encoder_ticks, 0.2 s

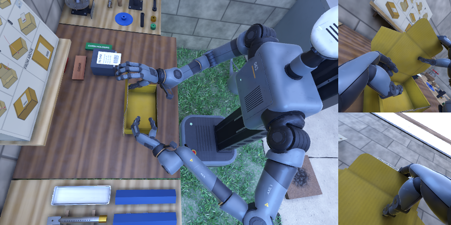R joints 16 22 -32 102 -80 -27 100, 631 -32 992, 93 21 -31, 30 6 95, 81, tips 17 -2 124, 28 97 124, 6 95 125, -17 95 121. L joints 19 65 -48 118 61 4 76, 546 82 866, 4 -98 -21, -100 -3 -4, 35, tips 17 -21 123, 26 -73 125, 6 -73 124, -15 -74 121. Torso joints 560. Base. Camera 567 358 1636, -16 -38 -91, -99 3 16
2230,2294,1681,3209,1138,1738,3190,81,17,-2,124,28,97,124,6,95,125,-17,95,121,2260,2791,1503,3388,2744,2089,2910,35,17,-21,123,26,-73,125,6,-73,124,-15,-74,121,560,0,0,2048

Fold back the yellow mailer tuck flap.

2248,2341,1654,3153,901,1672,3468,80,17,-2,124,28,94,125,6,95,125,-17,95,121,2287,2797,1467,3373,2758,2103,2927,36,17,-21,123,26,-73,124,6,-72,124,-15,-76,121,559,0,0,2048
